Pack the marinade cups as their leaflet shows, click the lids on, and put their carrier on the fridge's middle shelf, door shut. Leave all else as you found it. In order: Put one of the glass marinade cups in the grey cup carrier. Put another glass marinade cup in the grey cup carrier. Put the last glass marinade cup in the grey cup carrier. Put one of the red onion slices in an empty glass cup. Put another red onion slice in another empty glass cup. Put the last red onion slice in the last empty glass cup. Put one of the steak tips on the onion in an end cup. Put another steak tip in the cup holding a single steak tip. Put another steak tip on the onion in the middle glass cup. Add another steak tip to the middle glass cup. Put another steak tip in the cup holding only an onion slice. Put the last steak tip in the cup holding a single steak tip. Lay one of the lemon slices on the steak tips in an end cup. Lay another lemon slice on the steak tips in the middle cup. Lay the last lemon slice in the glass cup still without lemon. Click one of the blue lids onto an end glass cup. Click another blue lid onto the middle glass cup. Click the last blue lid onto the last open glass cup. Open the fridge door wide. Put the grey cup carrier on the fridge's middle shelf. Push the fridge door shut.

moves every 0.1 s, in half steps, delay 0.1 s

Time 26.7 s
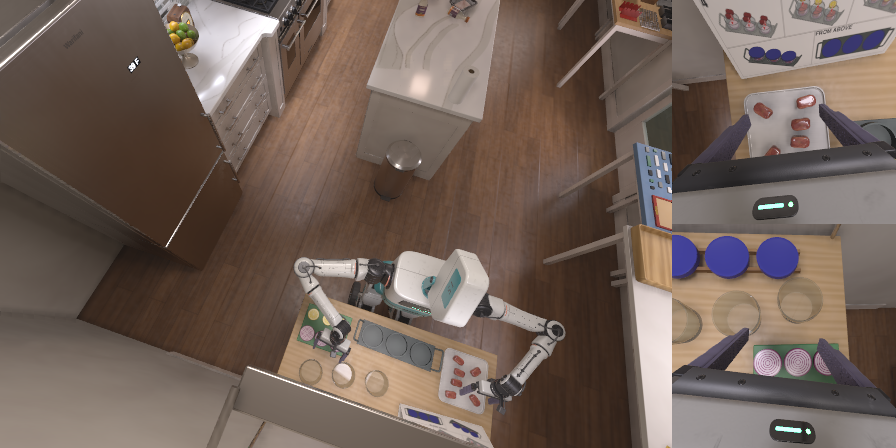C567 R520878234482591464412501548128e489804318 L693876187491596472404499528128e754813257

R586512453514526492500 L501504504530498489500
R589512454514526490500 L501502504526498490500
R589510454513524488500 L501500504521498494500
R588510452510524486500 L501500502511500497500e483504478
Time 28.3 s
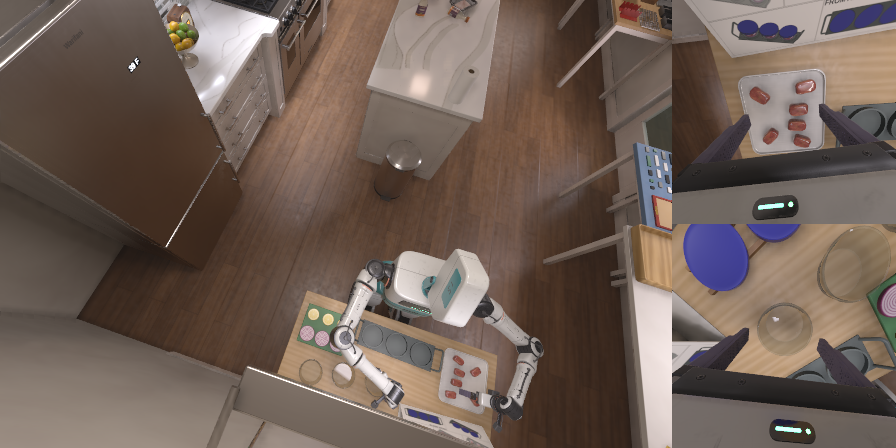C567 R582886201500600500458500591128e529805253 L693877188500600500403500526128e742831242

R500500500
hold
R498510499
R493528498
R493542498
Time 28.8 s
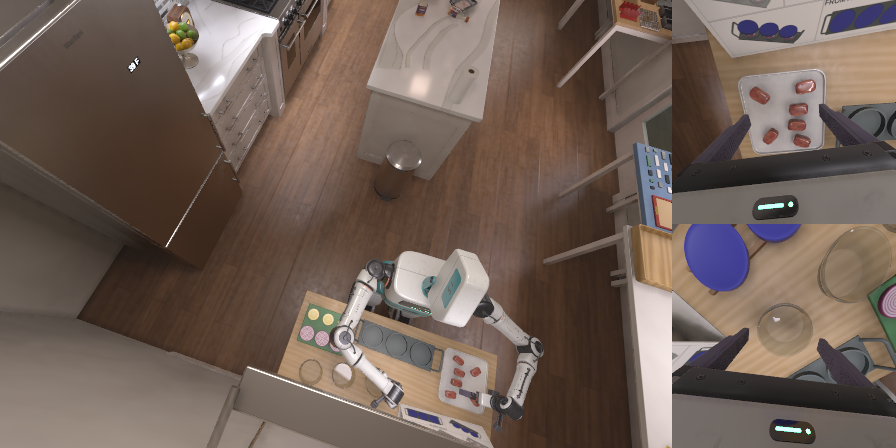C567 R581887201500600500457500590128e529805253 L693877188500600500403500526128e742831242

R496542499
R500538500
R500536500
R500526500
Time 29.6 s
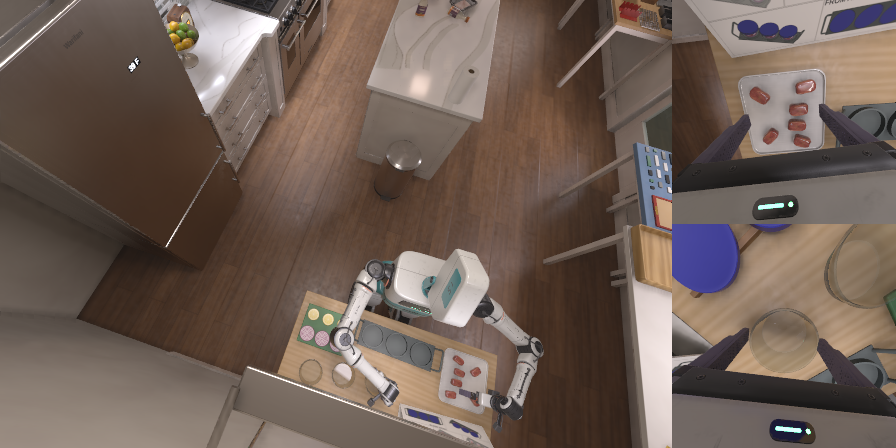C567 R580899201500600500457500590128e530812253 L693877188500600500403500526128e742831242

hold
R500500500
hold
hold
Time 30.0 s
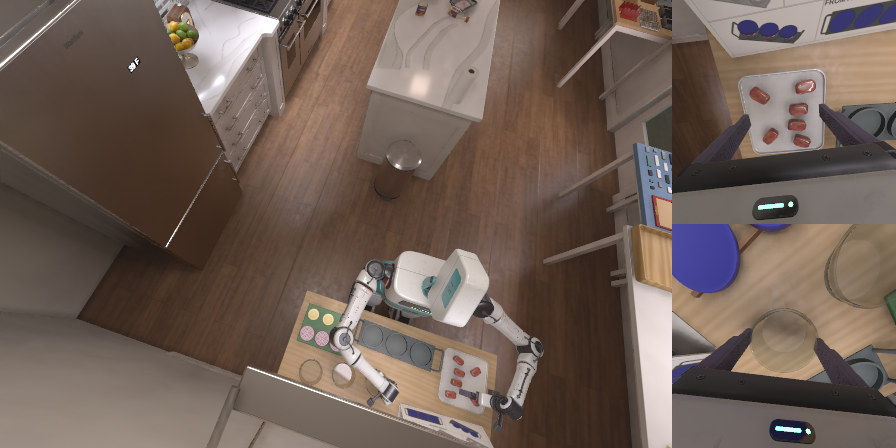C567 R580899201501600500457500590115e529812253 L693877188500600500403500526128e742831242

hold
R502486499
R504460501
R522446510
R549454525
R574472536
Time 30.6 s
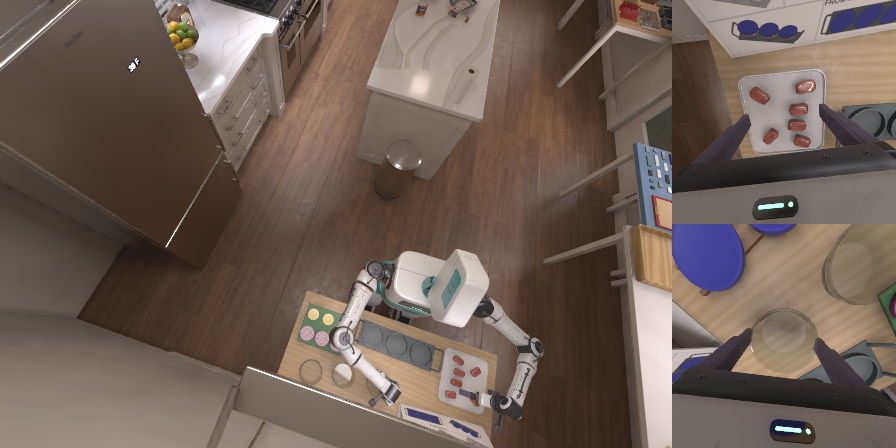C567 R582893202501600500457500590115e529808253 L693877188500600500403500526128e742831242

R584488541e540482481
R588496542e548490479
R591498544
R591498545
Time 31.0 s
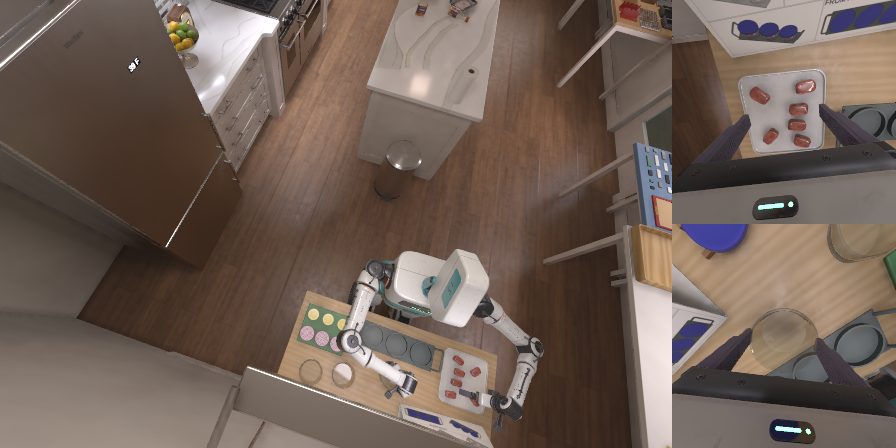C567 R600889210500600500457500591115e537805249 L693877188500600500403500526128e742831242

R589500544
R589500544
R591498544
R591498544
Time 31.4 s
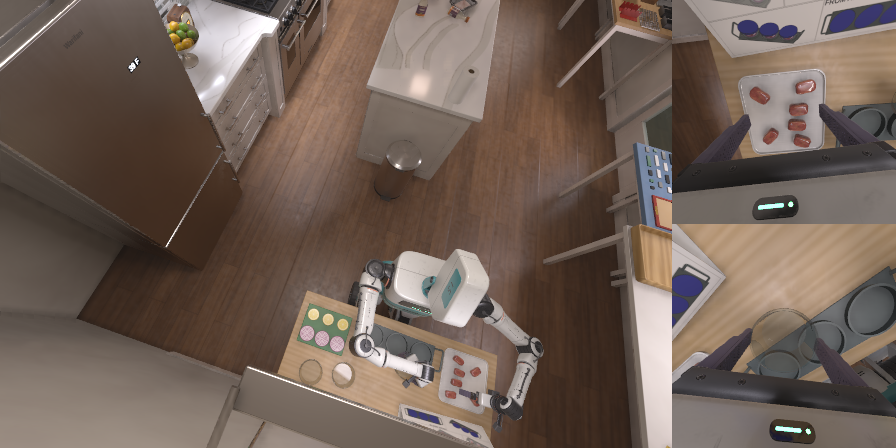C567 R617889219500600500457500590115e550805245 L693877188500600500403500526128e742831242

R589498544
R581498540
R566498532
R544500520
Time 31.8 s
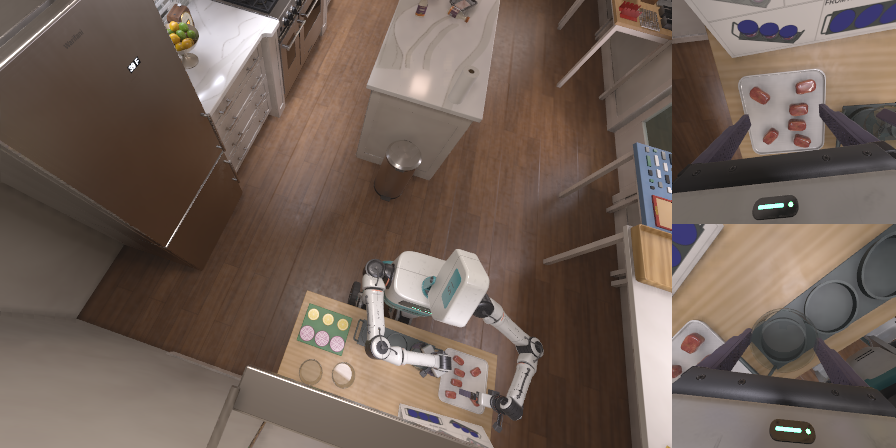C567 R639889230500600500457500590115e566806243 L693877188500600500403500526128e742831242

R519500509
hold
hold
hold
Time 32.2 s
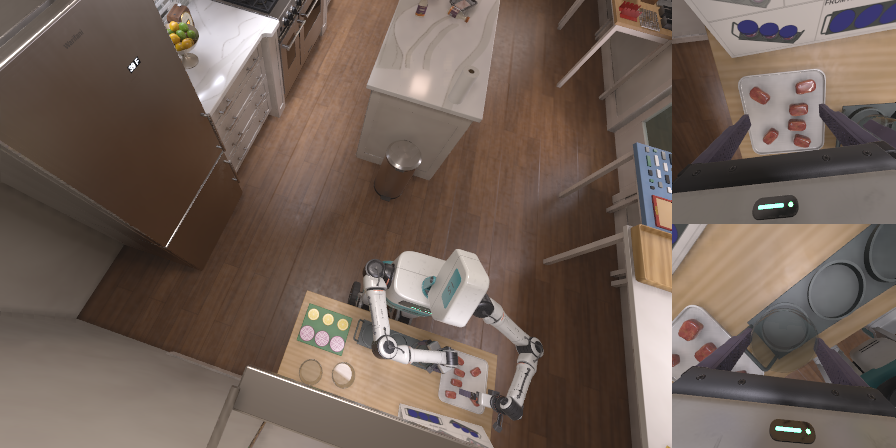C567 R645889232500600500457500590115e571807244 L693877188500600500403500526128e742831242

hold
R496520501501500502500
R494540502
R496542501
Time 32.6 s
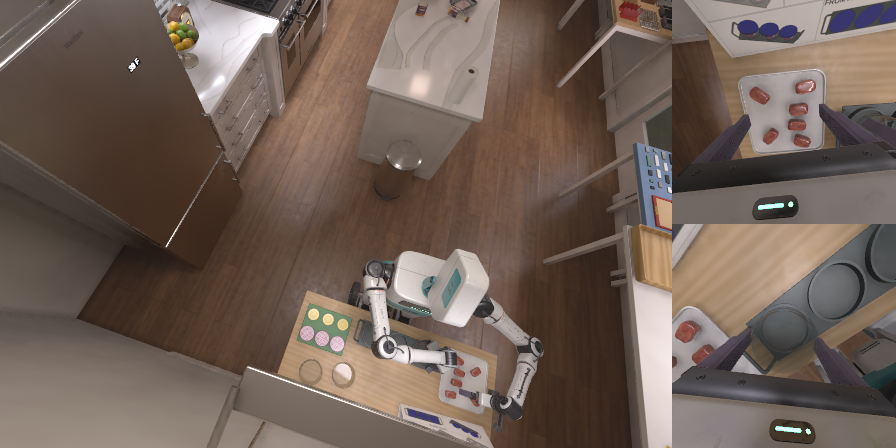C567 R644892232500600500457500590115e571808244 L693877188500600500403500526128e742831242

R500532500500500500513
R502516499
hold
hold
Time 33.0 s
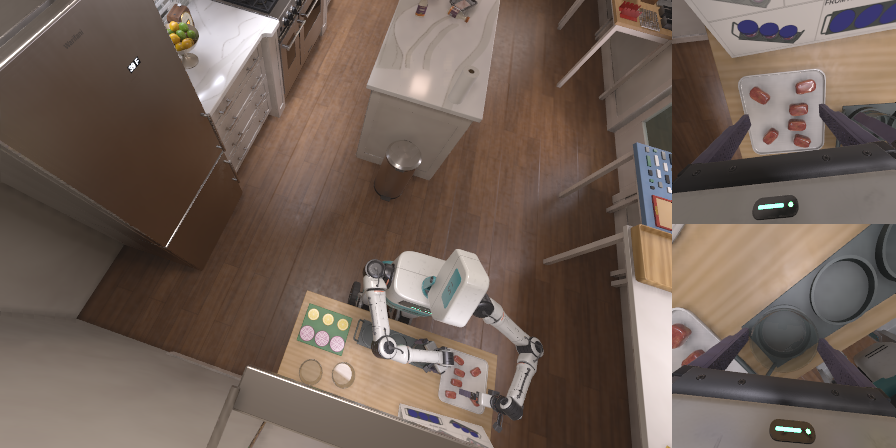C567 R644898232500600500457500590128e572811244 L693877188500600500403500526128e742831242

R498500501
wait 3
R500470500
R498440499
R482428497
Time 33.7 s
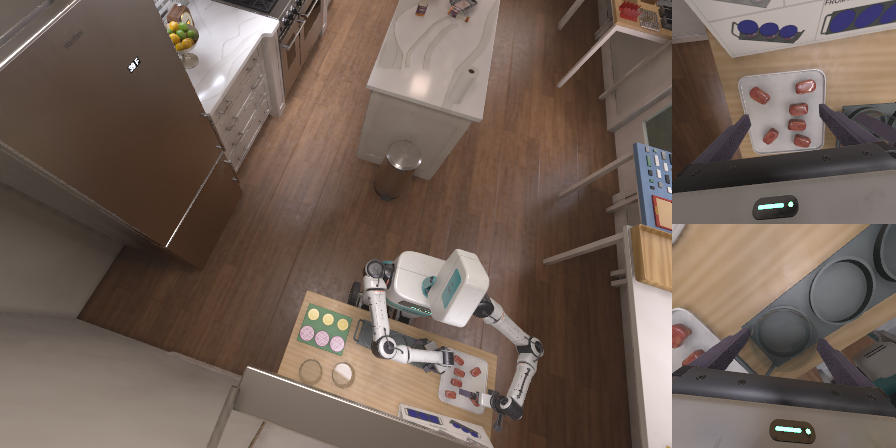C567 R644897232500600500457500590128e572810244 L693877188500600500403500526128e742831242

R462432493
R433456487
R409482482
R396496480
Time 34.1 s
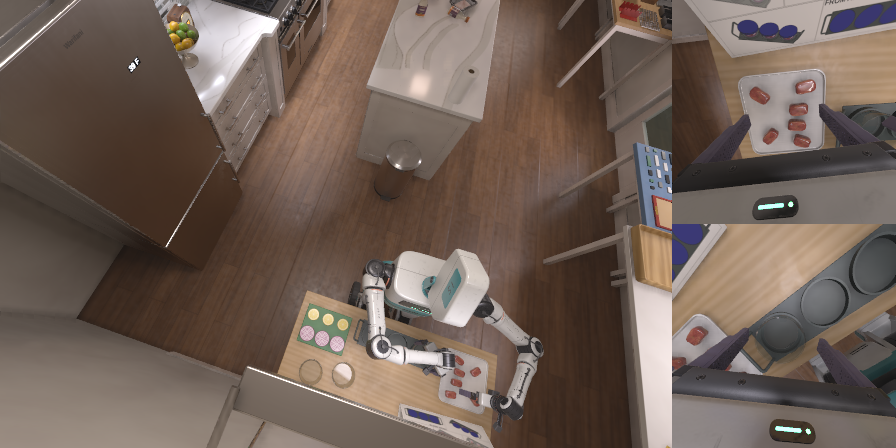C567 R638882231500600500457500590128e562802244 L693877188500600500403500526128e742831242

R395500478
R395500478
R395500478
R395502478
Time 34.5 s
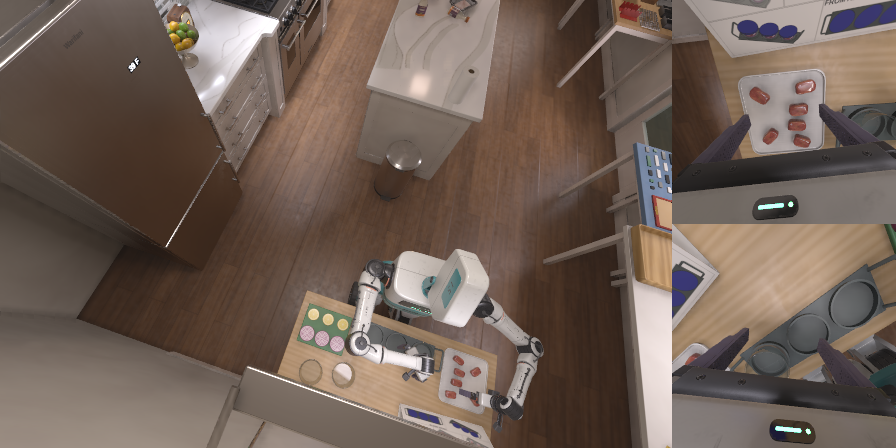C567 R616881226500600500457500590128e541802248 L693877188500600500403500526128e742831242

R396502480e428494537
R396500480e427492543
R395498478
R393500478
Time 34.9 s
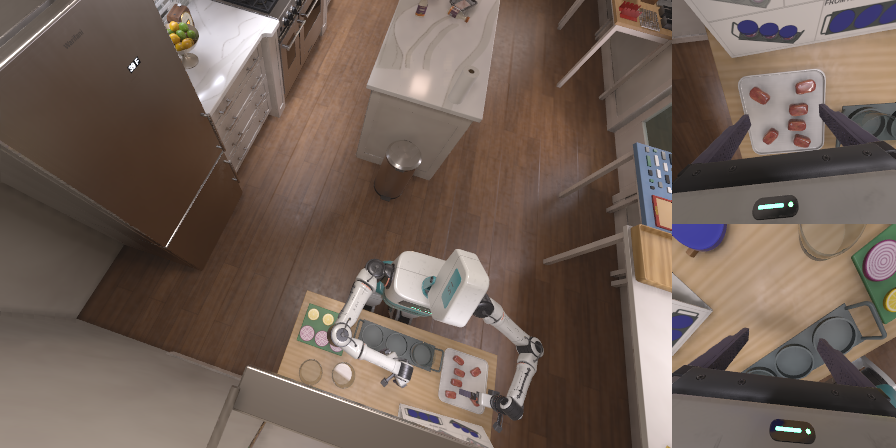C567 R589881221500600500457500590128e524801257 L693877188500600500403500526128e742831242

R395500478
R396502480
R396502480
R396506480
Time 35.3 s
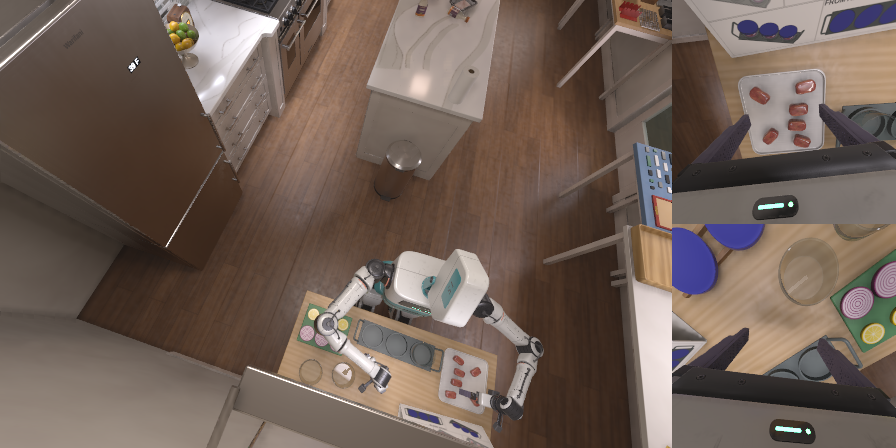C567 R566881216500600500457500590128e511802267 L693877188500600500403500526128e742831242

R399512478
R415522482
R438528488e486508517
R467520493
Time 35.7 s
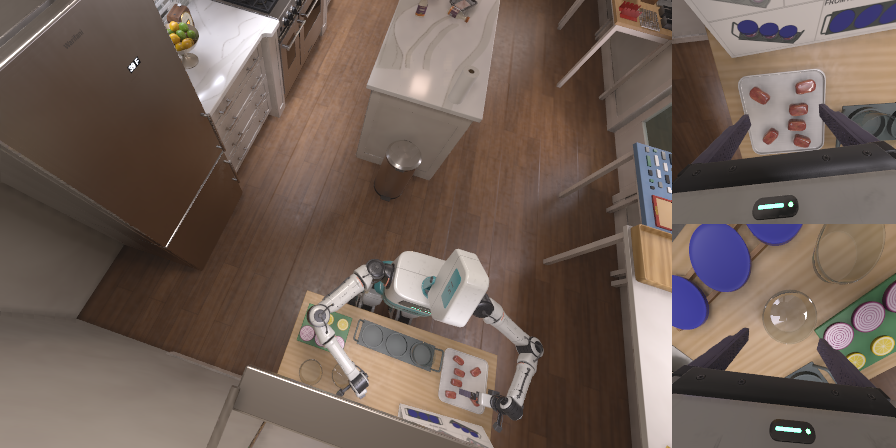C567 R545884212500600501457500590128e505805274 L693877188500600500403500526128e742831242

L500500500
hold
hold
R500500500498500501500
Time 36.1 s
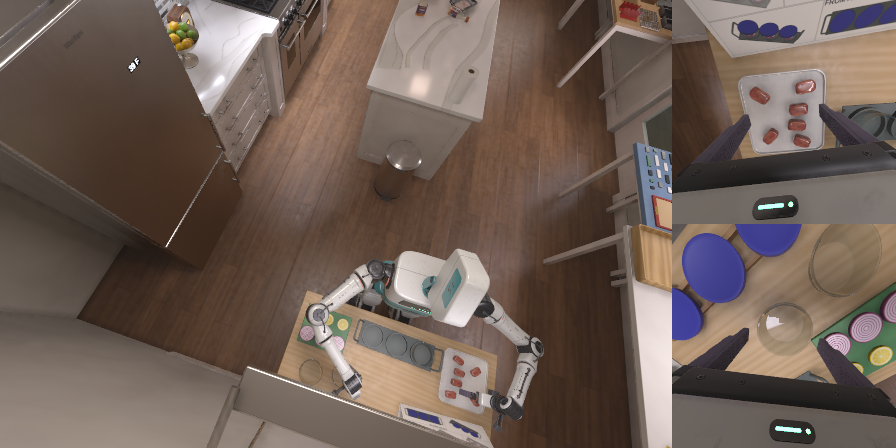C567 R541887211500600500457500590128e504805275 L693877188500600500403500526128e742830242

hold
hold
hold
R495516497
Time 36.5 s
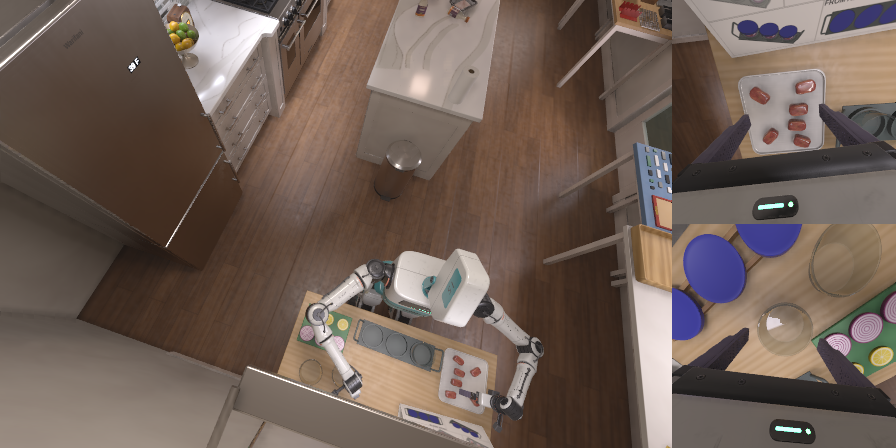C567 R541887211500600500457500590128e504805275 L693877188500600500403500526128e742830242

R491534497
R493542498502500499500
R498540499
R500536500
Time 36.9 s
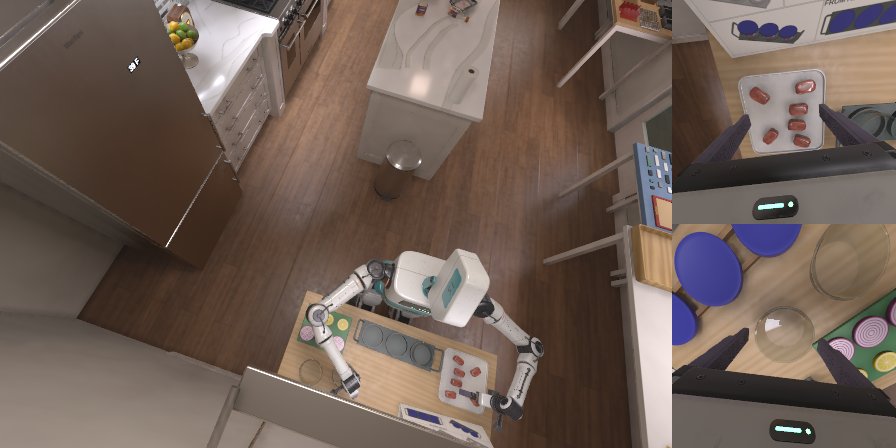C567 R539893211500600500457500590128e504808275 L693877188500600500403500526128e742830242

R500530500
R500518500
hold
hold
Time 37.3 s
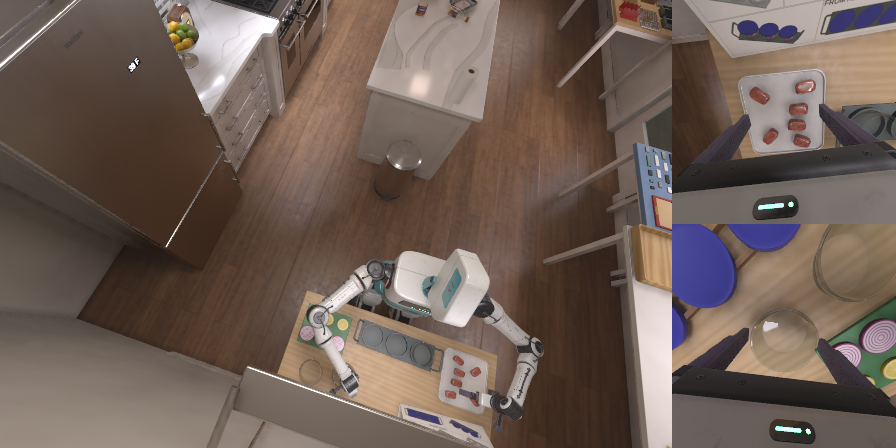C567 R539899211500600501457499590128e505811274 L693877188500600500403500526128e742830242

R500498500500500500479
hold
hold
hold
hold
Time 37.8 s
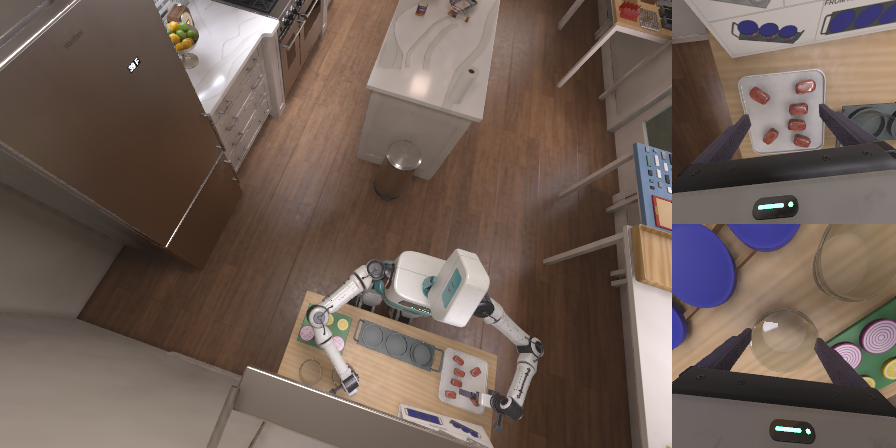C567 R539899211500600501457499590115e505811274 L693877188500600500403500526128e742830242

hold
R500496500
R504470501
R514444506
R544448520
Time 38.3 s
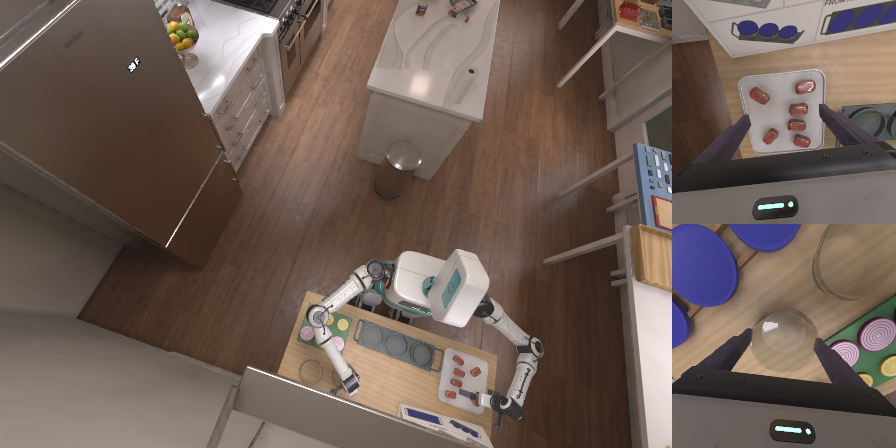C567 R540895211500600500457500590115e504810274 L693877188500600500403500526128e742830242

R576466536
R594484542500500500500e517482480
R599494543
R599498545
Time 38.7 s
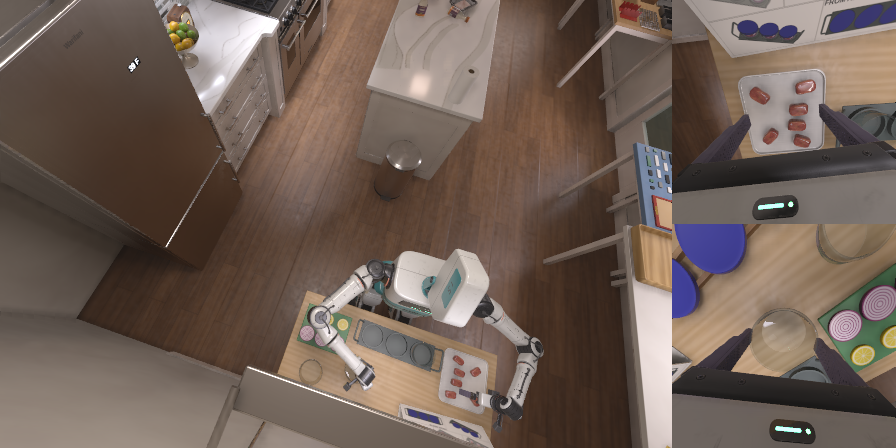C567 R557889218499600500457500591115e506805273 L693877188500600500403500526128e742831242

R599498545
R599500545
R599500545
R600500547
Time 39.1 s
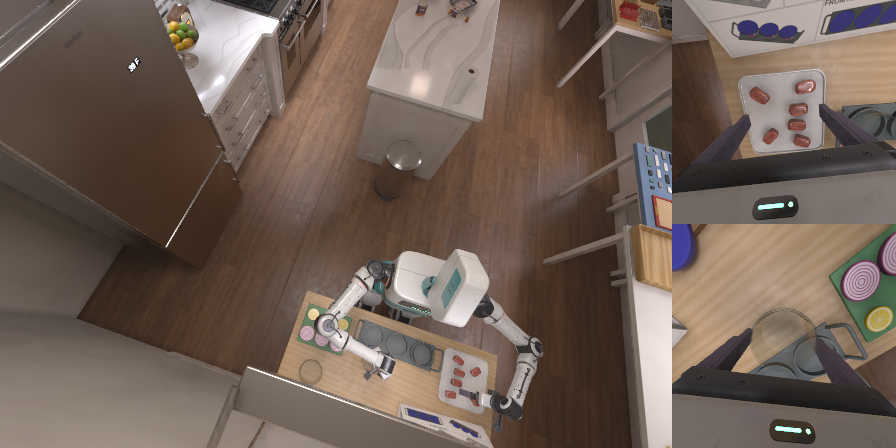C567 R579889228499600500458500591115e513805265 L693877188500600500403500526128e742831242

R600498547
R599498545e570496454
R597498544
R584500537
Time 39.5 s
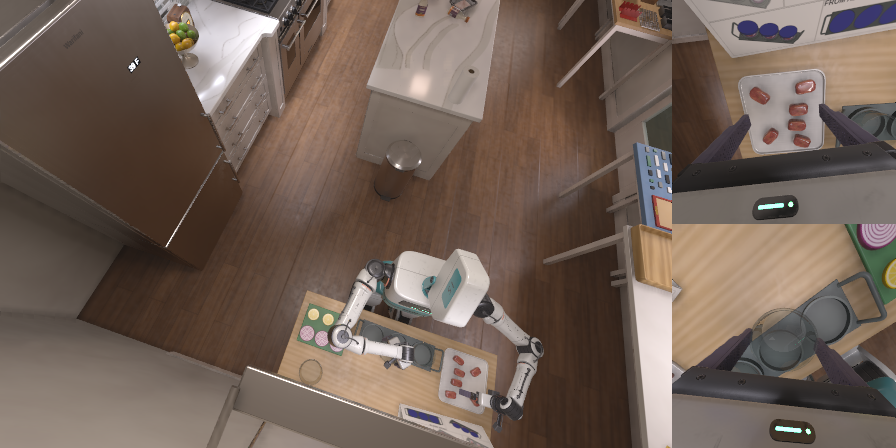C567 R600889238499600500458500591115e527805254 L693877188500600500403500526128e742830242

R566500530
R536498516
R512498505
hold
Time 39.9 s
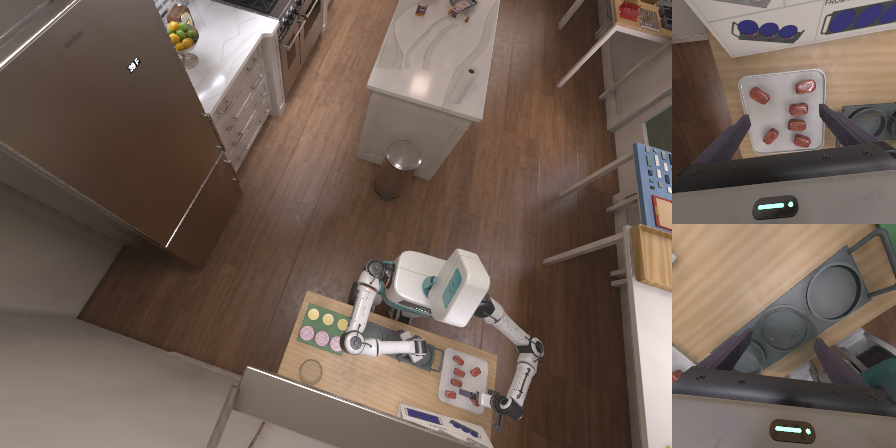C567 R612889244500600500457500591115e539805248 L693877188500600500403500526128e742830242

hold
R500498500
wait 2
R501520502
R501542502
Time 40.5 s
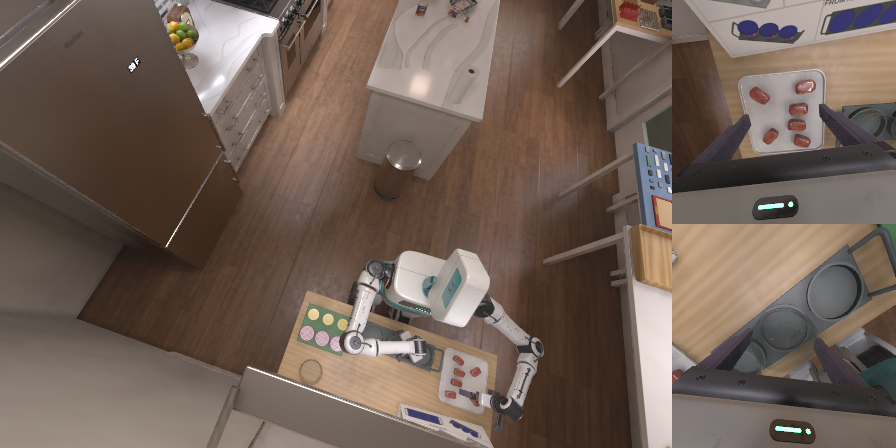C567 R612889244500600500457500590115e539806249 L693877188500600500403500526128e742830242

R501544502
R500532500500500500513
R500516500
R500504500
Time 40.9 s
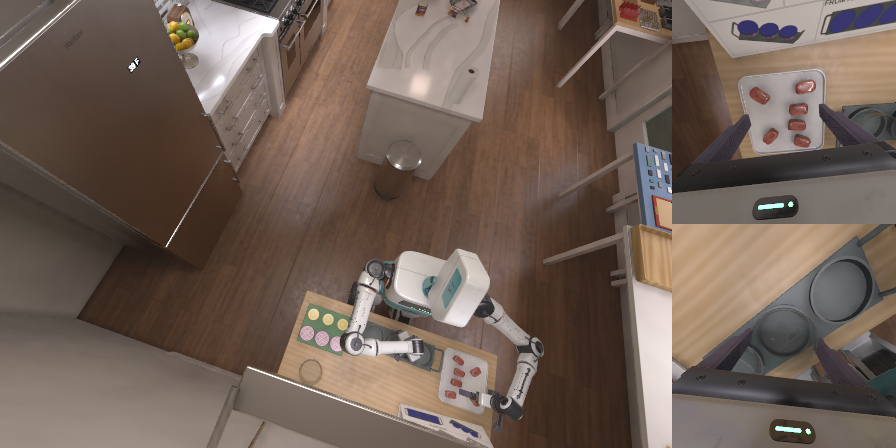C567 R612897244500600500457500590115e540810248 L693877188500600500403500526128e742830242

hold
hold
hold
R500470500
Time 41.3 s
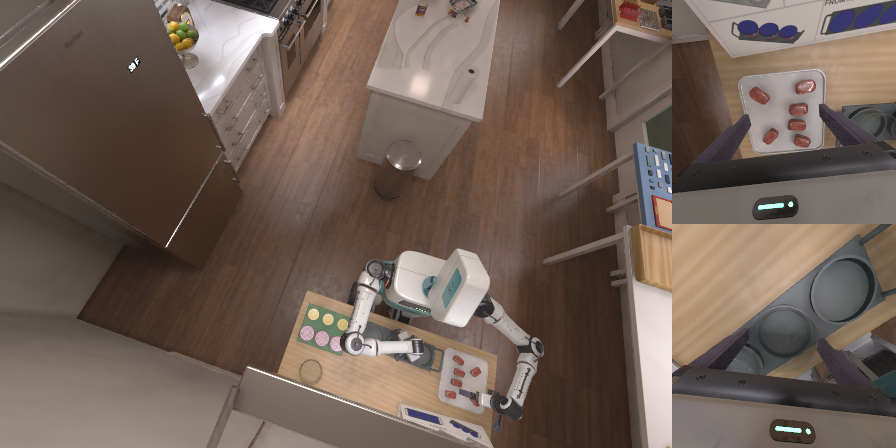C567 R612898244500600500457500590128e540811248 L693877188500600500403500526128e742830242

R498442499
R484428496
R464432492
R437454484
